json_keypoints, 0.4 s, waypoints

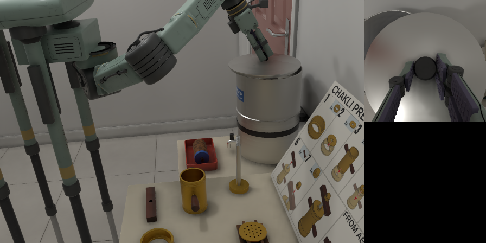R 741 25 405, 48 5 -87, 10 -99 0, 32. Base. Camera 542 -1100 744, -6 89 -45, 100 2 -8
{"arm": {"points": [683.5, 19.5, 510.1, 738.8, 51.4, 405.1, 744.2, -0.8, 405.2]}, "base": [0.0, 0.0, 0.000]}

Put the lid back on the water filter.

{"arm": {"points": [713.6, 91.0, 495.2, 770.1, 112.6, 391.0, 774.0, 91.9, 390.9]}, "base": [0.0, -0.1, 0.000]}
